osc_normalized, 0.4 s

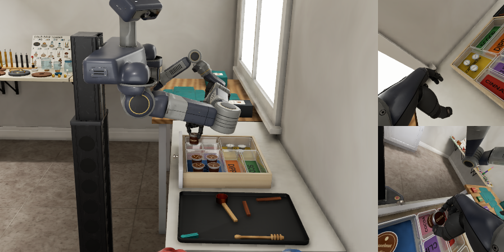R 288 202 893, 0 0 -100, -71 71 0, 21, tips 16 22 125, 15 71 125, 6 45 62, -10 43 56, -22 42 51. L 397 421 982, 0 0 -100, -97 26 0, 70, tips 15 -4 124, 24 -89 126, 6 -89 125, -10 -40 66, -21 -39 60. Base. Camera 211 -1525 1531, 3 94 -33, 100 -2 2

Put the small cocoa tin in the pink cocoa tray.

[-0.006, -0.012, -0.058, 0.000, 0.000, 0.000, 0.89, 0.000, 0.000, 0.000, 0.000, 0.000, 0.000, 0.000, 0.000, 0.000, 0.000, 0.000, 0.000, 0.000, 0.000, 0.000, 0.000, 0.000, 0.000, 0.000, 0.000, 0.000, -0.47, 0.000, 0.000, 0.000, 0.000, 0.000, 0.000, 0.000, 0.000, 0.000, 0.000, 0.000, 0.000, 0.000, 0.000, 0.000, 0.000, 0.000, 0.000]
